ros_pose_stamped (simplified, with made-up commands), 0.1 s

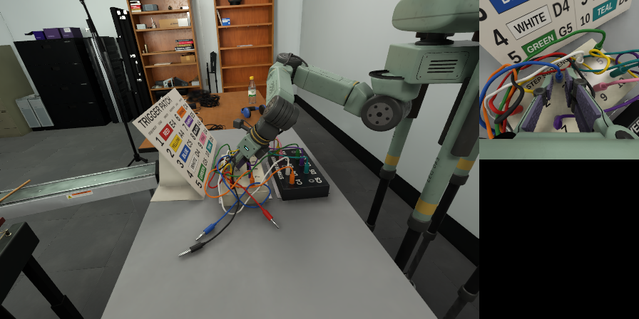R 678 144 78, 60 -22 -77, -36 -93 -1, 21. Base. Camera 502 750 447, 22 -84 -49, -97 -22 -6
pose: {position: {x: 0.6779, y: 0.1438, z: 0.0778}, orientation: {x: 0.925, y: -0.172, z: 0.334, w: 0.057}}
gripper: {position: 0.0209}
base: {forward: 0.0000, left: 0.0000, turn_left: 0.000}

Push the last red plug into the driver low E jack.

pose: {position: {x: 0.6750, y: 0.1448, z: 0.0818}, orientation: {x: 0.926, y: -0.172, z: 0.332, w: 0.057}}
gripper: {position: 0.0278}
base: {forward: -0.0002, left: 0.0001, turn_left: 0.000}
